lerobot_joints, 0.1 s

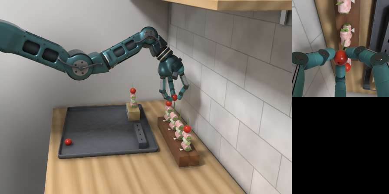R joints -10 54 60 -28 -76 -132, 723 62 185, 19 6 -98, -78 62 -11, 22, tips 0 -19 152, 16 9 152, -17 10 152. Torso joints 722. Base. Camera 355 -980 587, 22 91 -35, 97 -24 1
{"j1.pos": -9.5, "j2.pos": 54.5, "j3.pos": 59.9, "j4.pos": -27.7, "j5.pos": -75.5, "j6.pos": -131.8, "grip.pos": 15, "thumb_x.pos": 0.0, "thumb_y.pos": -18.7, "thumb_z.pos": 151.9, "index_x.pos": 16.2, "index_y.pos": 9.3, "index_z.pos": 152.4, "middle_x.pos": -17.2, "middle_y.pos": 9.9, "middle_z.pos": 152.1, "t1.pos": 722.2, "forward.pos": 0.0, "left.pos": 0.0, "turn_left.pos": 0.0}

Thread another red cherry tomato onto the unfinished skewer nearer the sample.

{"j1.pos": -9.5, "j2.pos": 54.3, "j3.pos": 59.4, "j4.pos": -27.8, "j5.pos": -75.0, "j6.pos": -131.5, "grip.pos": 5, "thumb_x.pos": 0.0, "thumb_y.pos": -16.2, "thumb_z.pos": 150.8, "index_x.pos": 13.2, "index_y.pos": 6.3, "index_z.pos": 150.4, "middle_x.pos": -14.2, "middle_y.pos": 6.9, "middle_z.pos": 150.7, "t1.pos": 722.2, "forward.pos": 0.0, "left.pos": 0.0, "turn_left.pos": 0.0}
